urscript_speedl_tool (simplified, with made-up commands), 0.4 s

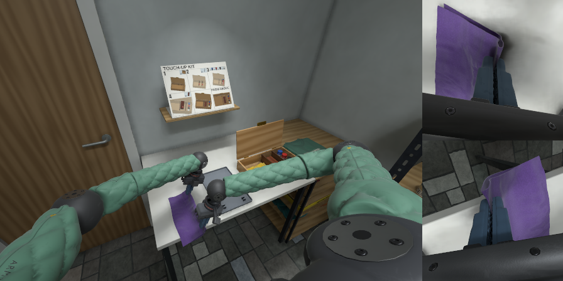R -39 738 442, -31 94 -14, -85 -34 -39, 3. L -124 737 629, -31 94 -15, 85 34 39, 2. Base. Head -35 32. Camera 782, 0 54 84, 100 0 0

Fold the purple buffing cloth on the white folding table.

right: speedl(in_tool([0.000, -0.077, 0.015, -0.17, -0.01, 0.02]), a=5)
right: rq_move(242)
left: speedl(in_tool([0.000, 0.075, 0.016, 0.18, 0.00, -0.01]), a=5)
left: rq_move(254)
set_base([0.000, 0.000, 0.000])
set_head([0.00, 0.00])
